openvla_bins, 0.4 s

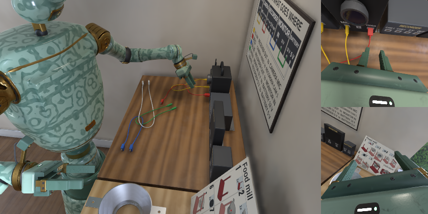R -186 168 546, 100 3 7, 7 0 -100, 110. L 179 -126 1245, 53 78 34, -33 56 -76, 29. Base. Camera 1632, -3 -78 -62

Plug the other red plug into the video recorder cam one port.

128 128 128 128 128 128 255 83 130 123 111 187 199 67 128 128 128
